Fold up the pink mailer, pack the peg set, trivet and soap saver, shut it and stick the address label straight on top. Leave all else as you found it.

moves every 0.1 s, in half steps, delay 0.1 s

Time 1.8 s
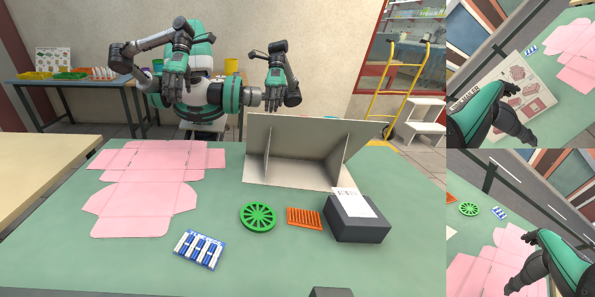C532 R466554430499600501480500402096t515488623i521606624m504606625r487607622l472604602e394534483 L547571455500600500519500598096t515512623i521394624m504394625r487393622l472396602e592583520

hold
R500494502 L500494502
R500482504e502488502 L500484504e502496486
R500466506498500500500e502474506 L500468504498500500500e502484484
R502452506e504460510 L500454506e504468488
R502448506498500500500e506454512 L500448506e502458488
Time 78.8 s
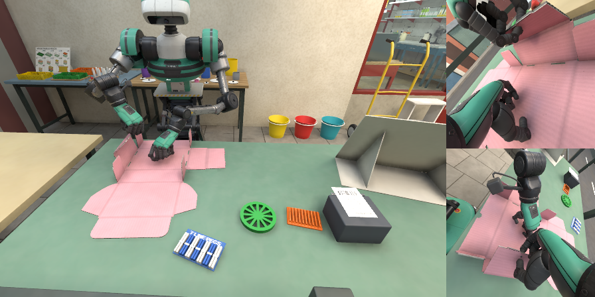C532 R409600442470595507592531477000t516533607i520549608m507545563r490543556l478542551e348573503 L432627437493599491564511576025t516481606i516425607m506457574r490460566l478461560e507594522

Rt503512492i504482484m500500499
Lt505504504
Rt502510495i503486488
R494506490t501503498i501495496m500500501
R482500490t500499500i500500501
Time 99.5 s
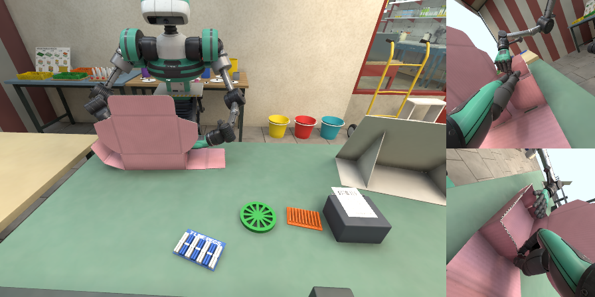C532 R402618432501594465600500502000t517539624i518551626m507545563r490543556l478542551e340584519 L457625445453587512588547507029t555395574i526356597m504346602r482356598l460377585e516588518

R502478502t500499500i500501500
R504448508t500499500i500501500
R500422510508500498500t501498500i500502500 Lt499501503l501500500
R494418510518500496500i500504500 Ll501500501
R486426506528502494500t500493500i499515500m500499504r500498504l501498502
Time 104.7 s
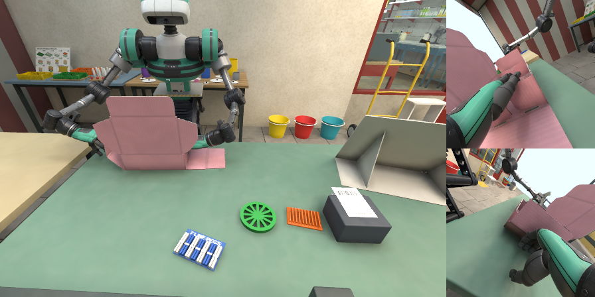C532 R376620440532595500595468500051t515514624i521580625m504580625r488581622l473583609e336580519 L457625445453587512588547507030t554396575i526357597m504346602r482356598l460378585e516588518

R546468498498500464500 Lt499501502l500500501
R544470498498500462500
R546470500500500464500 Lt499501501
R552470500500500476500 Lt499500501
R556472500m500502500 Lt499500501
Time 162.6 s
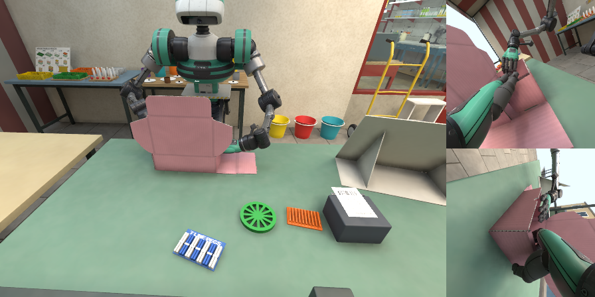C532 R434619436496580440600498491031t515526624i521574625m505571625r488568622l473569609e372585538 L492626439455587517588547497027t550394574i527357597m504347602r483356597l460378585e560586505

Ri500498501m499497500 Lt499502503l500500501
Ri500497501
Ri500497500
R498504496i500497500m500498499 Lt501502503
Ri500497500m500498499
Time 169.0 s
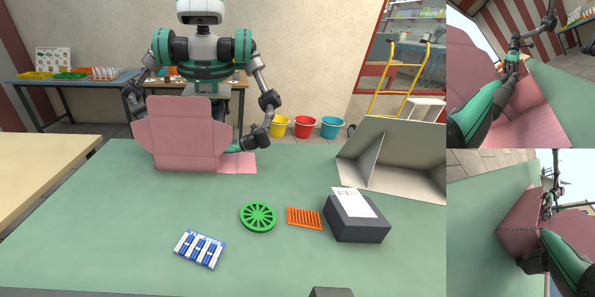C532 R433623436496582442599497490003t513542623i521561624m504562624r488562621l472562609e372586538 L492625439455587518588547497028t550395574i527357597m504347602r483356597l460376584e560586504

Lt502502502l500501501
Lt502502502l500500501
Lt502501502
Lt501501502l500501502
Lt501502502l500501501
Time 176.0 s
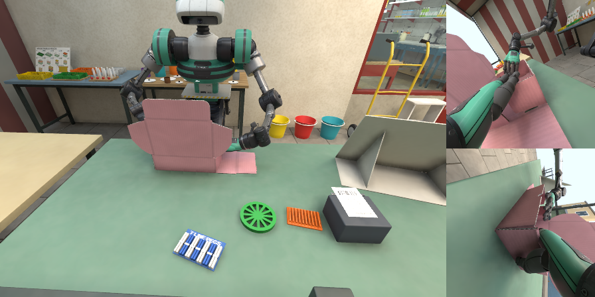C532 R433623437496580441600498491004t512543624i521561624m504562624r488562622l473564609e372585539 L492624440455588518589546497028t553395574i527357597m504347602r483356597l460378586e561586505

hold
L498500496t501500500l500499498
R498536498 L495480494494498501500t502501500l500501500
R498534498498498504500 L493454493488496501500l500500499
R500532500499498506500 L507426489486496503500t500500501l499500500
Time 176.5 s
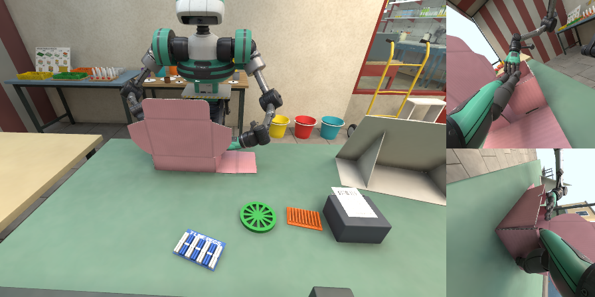C532 R433623437496580441600498491004t512543624i521561624m504562624r488562622l473564609e372585539 L492621440455588515589546496029t556396574i527357597m504347602r483356597l460377584e562586505

R500530498501498506500 L525412488486498503500l500500501
R498530498501498506500 L539406486488500501500e540472500
R498528498499498506500 L541410486490500501500t501500500e538468494
L529440489t500500499
L511476493
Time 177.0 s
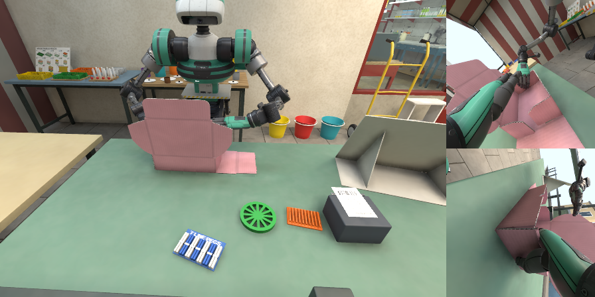C532 R433623437494580441600501491004t513543624i521562624m504562624r488562622l473564609e372585538 L499599437454589504588547492030t557397575i527357597m504347602r483356597l460377585e570581507

Lt499499500
L497504494500500500500t498499500
L498504496t499500500
Lt509507504i498504505m500506506r500501501
Lt523530519i494514515m499541523r500516513l500505505
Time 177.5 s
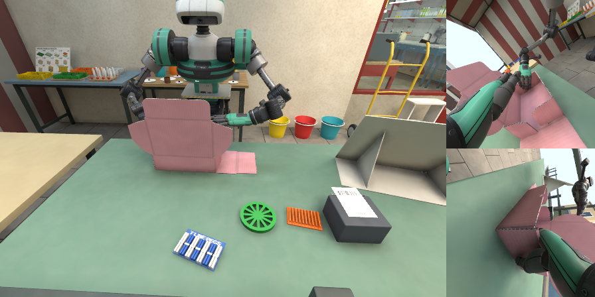C532 R433623437494580441600501491004t513543624i521562624m504562624r488562622l473564609e372585538 L500598437453588504588547492029t556396574i527357597m504347602r483356597l460377585e571580507

Lt515559536i491524520m500588511r503568521l504535519
Lt482582545i491531520m502594473r507597488l514572505
Lt445584530i495523512m502560454r507577452l517573472
Lt446558512m502520466r505532451l508543457
Lt470531499l506510473
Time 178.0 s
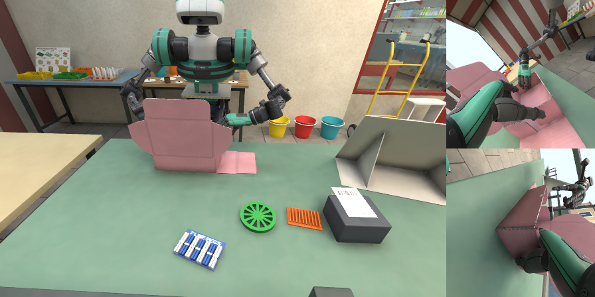C532 R433623437494580441600501491004t513543624i521562624m504562624r488562622l473564609e372585538 L500598437453588504588547492054t538494626i516395624m506455584r490459578l473459579e571580507

Lm500501494l504501492
Lt494504499m500500496l502500496
L502502496t494499500i499502500m500500497
L517500492501496494500t496492501i500507500
L535500487501492490500t499487501i500510500
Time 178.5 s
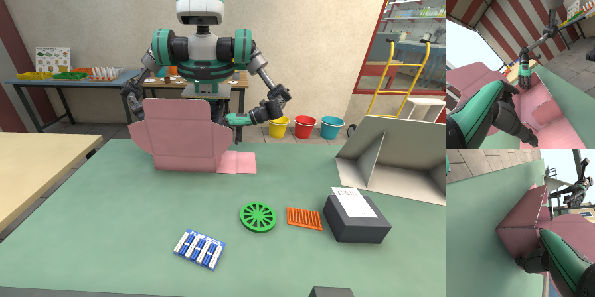C532 R433623437494580441600501491004t513543624i521562624m504562624r488562622l473564609e372585538 L500598437454589504588547492068t515512623i515401626m506456575r490460567l479461560e571580507

L547498484501490486500t500487501i500508498
L549498485500490484500t500492499i500509490
L549498485500490484500t500495497i501512483
L549500483501490486500t500493492i501510485
L549500483503490486500t500488483i500503492
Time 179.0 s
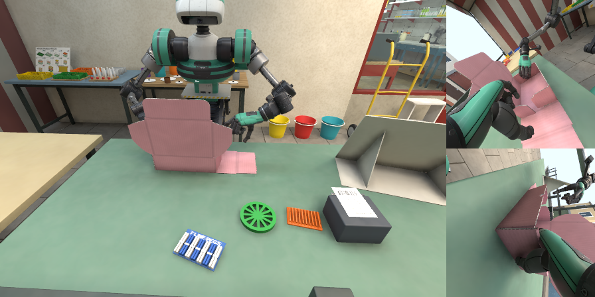C532 R433623437494580441600501491004t513543624i521562624m504562624r488562622l473564609e372585538 L513598434465594501594535501041t515495623i516421612m506456574r491460567l479461560e577576508

L547500484502490484500t500491485i500503498
L547506486500490484500t500495494i500501500
L545514486500490484500t499501502i500504499m500500498r500500498l500499499
L543522486500490484500t500497498i500501500m501500500r500500499l500499500
L541526486501490486500t500499498i500502499m500500499
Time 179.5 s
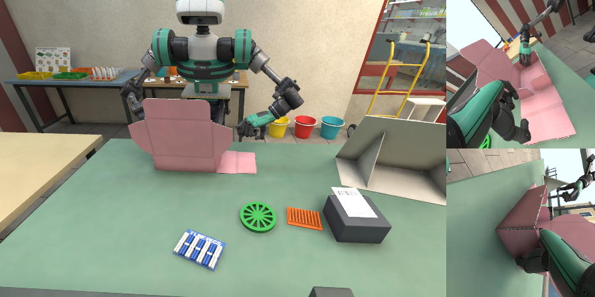C532 R433623437494580441600501491004t513543624i521562624m504562624r488562622l473564609e372585538 L525599431478598499597522510029t515485610i516425607m506456573r491460566l479461559e581572509

L529536489501492488500t500499498m500500498r499500498l500500498
L515546493501494492500t501499498i500499500m500500501r500500501l500501500
L508552495501496494500t501499499r500500501
L506554495499498494500
L504554496499498494500
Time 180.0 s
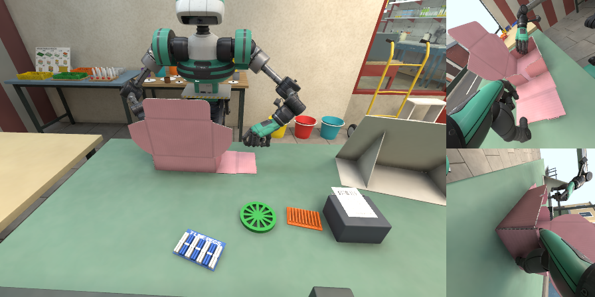C532 R433623437494580441600501491004t513543624i521562624m504562624r488562622l473564609e372585538 L531609430486599498598514515026t516482607i516425607m506457574r490460566l479461559e582572511

L500554496502498496500
L500554496500498496500
L500552496500498496500
L498546498
L498538498
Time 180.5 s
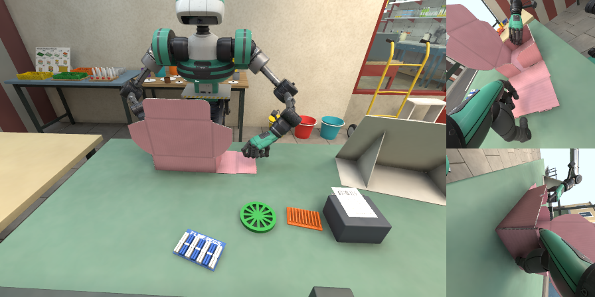C532 R433623437494580441600501491004t513543624i521562624m504562624r488562622l473564609e372585538 L532623430490599498598511517026t516482607i516425607m506456575r490460566l479461559e580575512

L498532498
L500530496
L500522496
hold
hold
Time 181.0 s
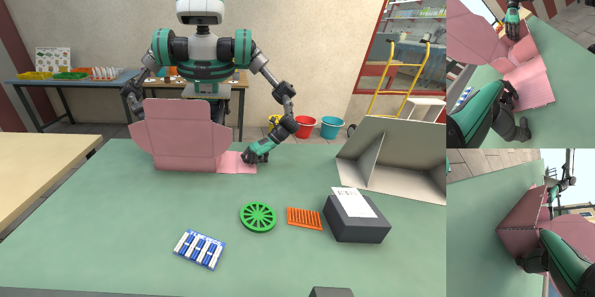C532 R433623437494580441600501491004t513543624i521562624m504562624r488562622l473564609e372585538 L531629430490599498598511517026t516481606i516425607m506456575r490460566l479461559e579578512

L490506499
L482504502
L480504502
L482504500
L486506497
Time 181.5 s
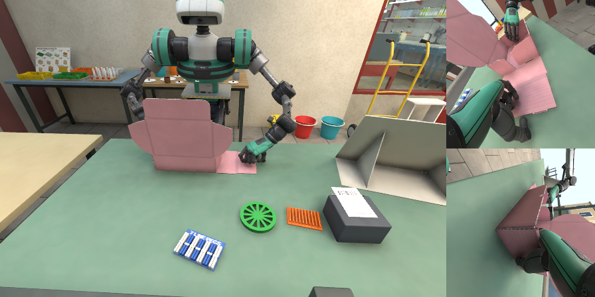C532 R433623437494580441600501491004t513543624i521562624m504562624r488562622l473564609e372585538 L529629430490599498598510517026t516482606i516425607m506456575r490460566l479461559e578578512

L490506497
hold
hold
L488502499t500499500
L484498500
L484496500
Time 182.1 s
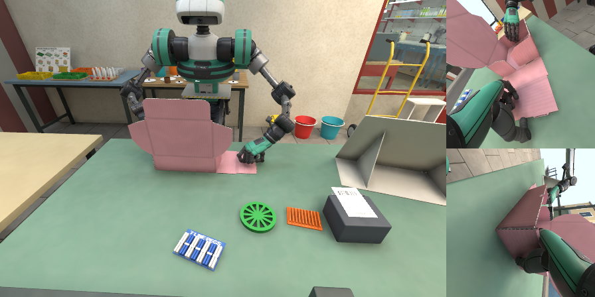C532 R433623437494580441600501491004t513543624i521562624m504562624r488562622l473564609e372585538 L527629430490600498598510517027t516483607i516425607m506456575r490460566l479461559e578578512

L488496497e504496498
L488494497500500502500t502496498
L490490497500500504500
L488486499501500506500
L486484499501500508500t502495497
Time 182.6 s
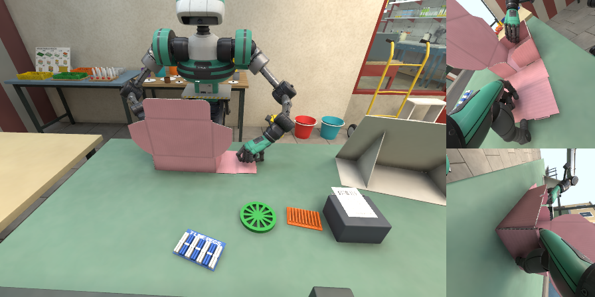C532 R433623436494580441600502491004t513543624i521562624m504562624r488562622l473564609e372585538 L527627431489599498598511517029t515485608i516425607m506456575r490460566l479461559e579578512

L484480500499500510500t503494497
L482476500499500514500
L476472500498500518500t503493496
L468470501498500524500t503493496
L466468503496500526500t501496498
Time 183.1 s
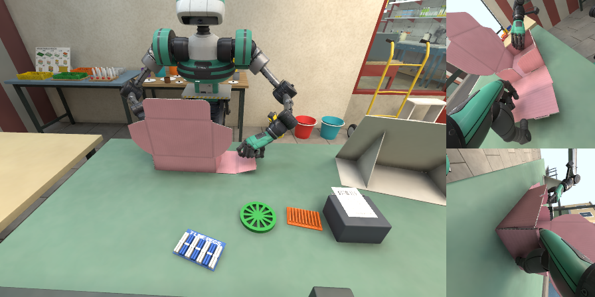C532 R433623436494580441600502491004t512543624i521562624m504562624r488562622l473564609e372585538 L525621431480598496596521516026t517482607i516425607m506456575r490460566l479461559e579578513

L474468504497498528500t499502501
L473474507496500526500t498503502
L469478507496500520500
L462484506497500512500
L458492506500500504500t500501500
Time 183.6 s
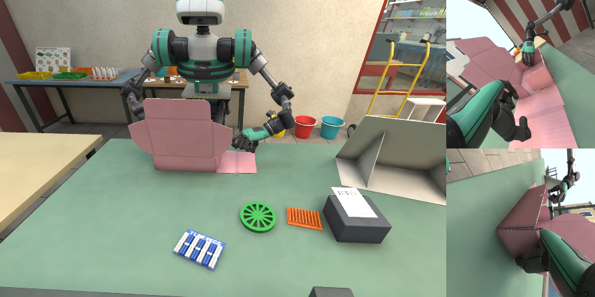C532 R433623436493580441600502491004t513543624i521562624m504562624r488562622l473564609e372585538 L516613433459591492590542515025t516481606i516425607m506456575r490460566l479461559e578581517

L460500506503500494500
L464504505503500486500
L478504502
hold
L498502496
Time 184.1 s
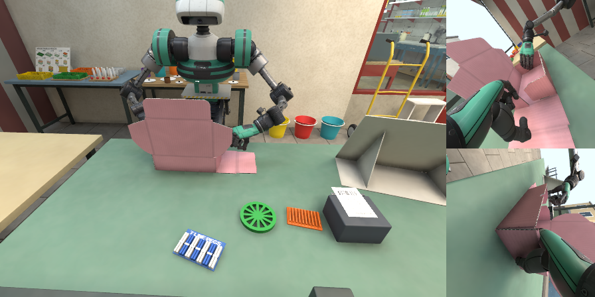C532 R433623436494580441600502491004t513543624i521562624m504562624r488562622l473564609e372585538 L508612435463593493591538516026t516482606i516425607m506456575r490460566l479461559e577582516

hold
L500502496
hold
L499502494
L499504494
L499502494
hold
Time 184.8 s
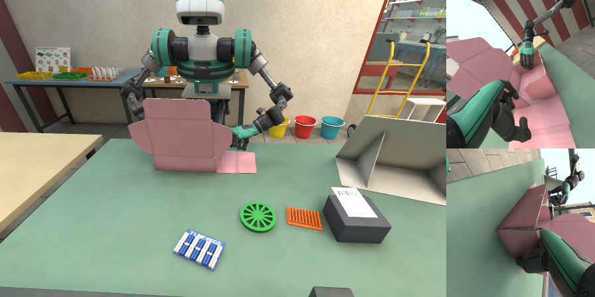C532 R433623436494580441600502491004t513543624i521562624m504562624r488562622l473564609e372585538 L508612434463593493591538516026t516482606i516425607m506456575r490460566l479461559e577582516

hold
L539502488503500488500
L579500481506498477500
L600502476505498471500
L595514481505498471500
L571546483506500473500
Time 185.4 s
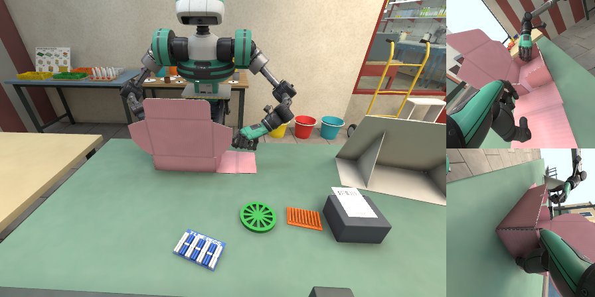C532 R433623436494580441600502491004t512543624i521562624m504562624r488562622l473564609e372585538 L521613432475597495595526517026t516482606i516425607m506456575r490460566l479461559e580577514

L543572488506500477500
L520570494
L506548497501500494500
L500534498
L498528496
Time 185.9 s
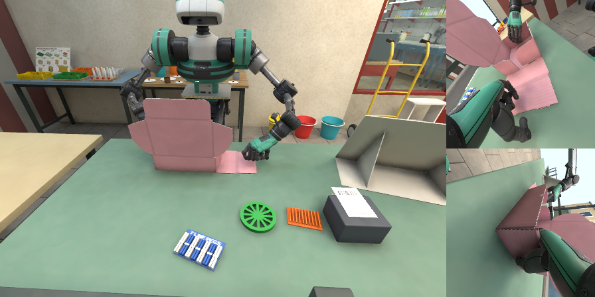C532 R433623436494580441600502491004t512543624i521562624m504562624r488562622l473564609e372585538 L532626430489599498598511518026t516482606i516425607m506456575r490460566l479461559e580577513

L498520496
hold
L498508498t501500500
hold
hold
L490506499e502496500
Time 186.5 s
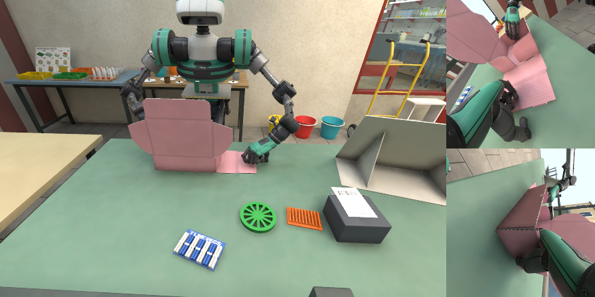C532 R433623436494580441600502491004t512543624i521562624m504562624r488562622l473564609e372585538 L532629430490600498598510518026t517481606i516425607m506456575r490460566l479461559e579577512

L484506502t501500501
L482504502
L482506500
L486506497t500500501
L488506499
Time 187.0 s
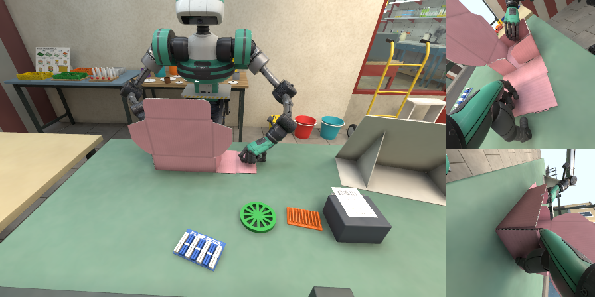C532 R433623436494580441600502491004t512543624i521562624m504562624r488562622l473564609e372585538 L529629430490600498598510518026t517481606i516425607m506456575r490460566l479461559e579577512

L492506499
Lt499500500
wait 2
L494506497
L490506497
hold
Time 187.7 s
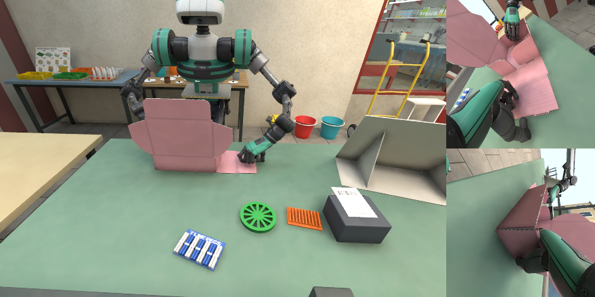C532 R433623436494580441600502491004t512543624i521562624m504562624r488562622l473564609e372585538 L528629431491600498598510518026t516482606i516425607m506456575r490460566l479461559e579577512

L494506499
hold
Lt501499500
L494506499
L488502499
L484500500
L484498498
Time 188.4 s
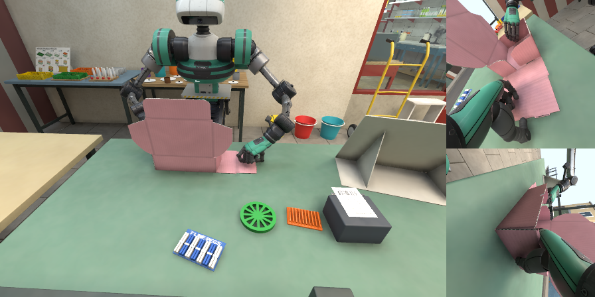C532 R433623436493580441600502491004t512543624i521562624m504562624r488562622l473564609e372585538 L527629431491600498598509518027t515483607i516425607m506456575r490460566l479461559e579577512

L486496499
L488494499500500504500t502496499
L488490499499500506500t503496498
L488488499499500506500t503495498
L486484499501500506500
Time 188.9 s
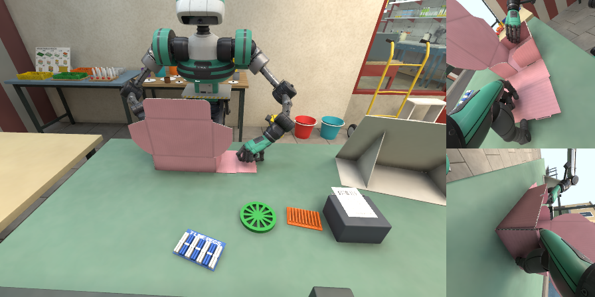C532 R433623436493580441600502491004t512543624i521562624m504562624r488562622l473564609e372585538 L526627431489599497598512518029t515485608i516425607m506456575r490460566l479461559e579577512

L484480500501500510500t503494497
L482476500499500514500
L476472500498500520500
L468468503496500524500t503493496
R502526502 L462468504497500528500t503493496
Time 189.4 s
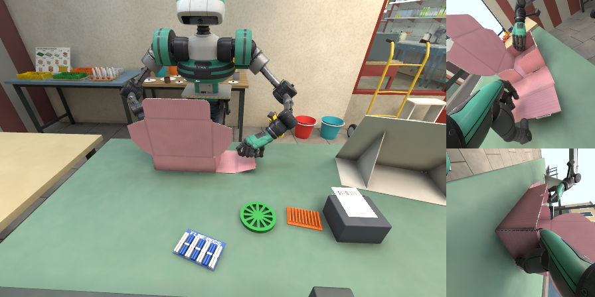C532 R433623436493580440600502491004t512542624i521561624m504562624r488562621l473564609e372585538 L525620431478597496596522517029t517484607i516425607m506456575r490460566l479461559e580577514

L457474508497500528500t503492496
L451482511499500528500t502494497
L460480506496498522500t498501501
L465482507t497504502
L461490508t497504502
